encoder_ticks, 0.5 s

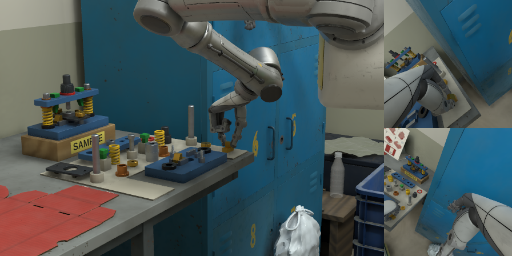R joints -30 74 69 131 -89 103 -140, 288 -456 312, -11 12 -99, 94 -31 -14, 104, tips 9 -10 133, 25 112 135, 7 113 135, -11 113 131. L joints 96 -4 -109 113 39 -77 130, 361 -247 26, 0 0 -100, -91 41 0, 2, tips 16 -37 134, 17 -64 135, 7 -47 77, -11 -43 68. Torso joints 706. Camera 89 1317 466, 22 -94 -25, -97 -23 -1
1712,2890,2837,3540,1036,3225,450,104,9,-10,133,25,112,135,7,113,135,-11,113,131,3144,2004,810,3335,2495,1168,3527,2,16,-37,134,17,-64,135,7,-47,77,-11,-43,68,706

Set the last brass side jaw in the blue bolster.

1714,2896,2841,3537,1041,3228,453,104,9,-10,133,25,112,135,7,113,135,-11,113,131,3140,2104,882,3420,2541,1130,3466,0,17,-49,130,19,-52,131,7,-47,71,-11,-44,63,702
